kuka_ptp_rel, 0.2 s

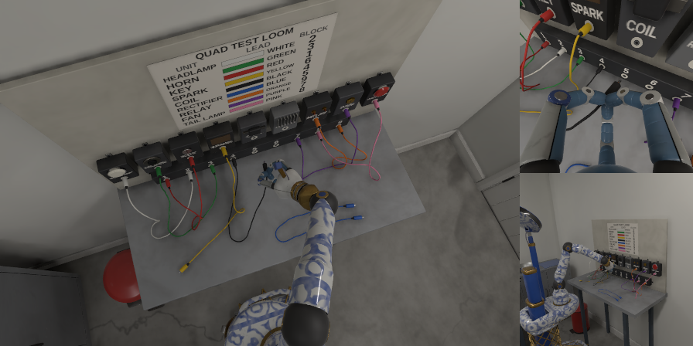R joints 20 15 -12 108 72 51 13, 593 -111 176, 71 39 -59, 16 -90 -40, 0, tips 0 -9 133, 5 3 131, -7 6 134. Torso joints 476. Base. Camera 260 15 1225, 30 -10 -95, -30 -95 0

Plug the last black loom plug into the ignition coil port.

PTP_REL {A1 4.78, A2 4.72, A3 3.27, A4 -5.04, A5 2.39, A6 7.72, A7 -1.47}
GRIP(14.2)
